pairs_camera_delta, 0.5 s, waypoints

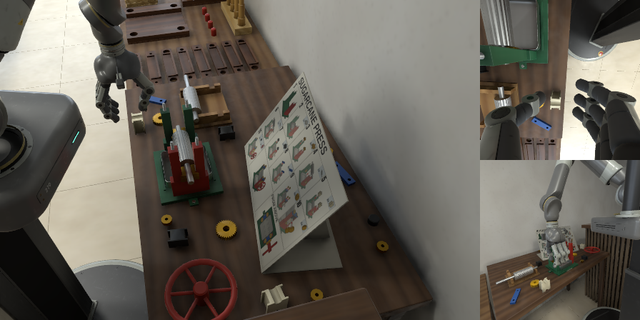R -313 -150 1090, 0 69 73, -97 18 -17, 53, tips 0 -39 176, 30 37 178, 0 37 178, -30 37 179. Base. Camera 845, 0 -69 -73

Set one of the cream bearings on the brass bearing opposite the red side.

position x=-9 y=-7 z=+99 rotation rx=+0.3 ry=+0.1 rz=-0.1 grip=-1 thumb thumb_x=+0 thumb_y=+1 thumb_z=-1 index index_x=+0 index_y=-1 index_z=-1 middle middle_x=+0 middle_y=+0 middle_z=+0 ring ring_x=+0 ring_y=-1 ring_z=-1 | base forward=+0 left=+0 turn_left=+0.0
